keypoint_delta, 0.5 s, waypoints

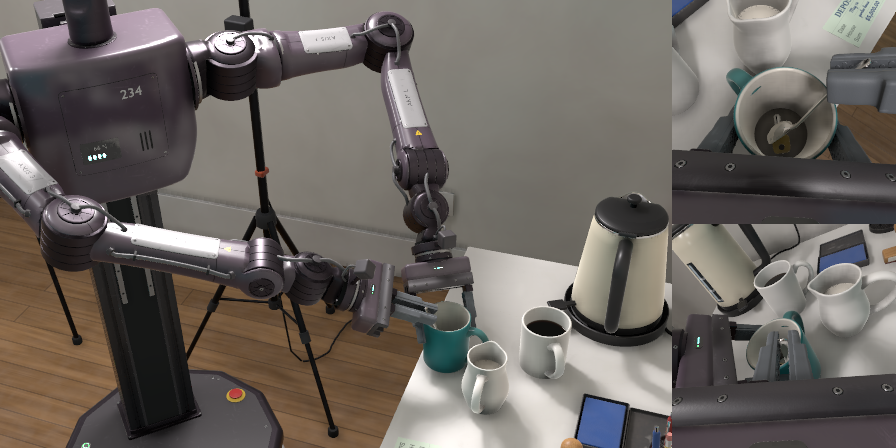R 110 950 1118, 92 40 1, -14 35 -93, 8. L 144 1011 1139, 12 71 -70, -98 0 -17, 77. Camera 1873, -2 57 82, 100 4 0

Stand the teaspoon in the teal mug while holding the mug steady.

R500501499503493519497507482 L500502500509500503489500499
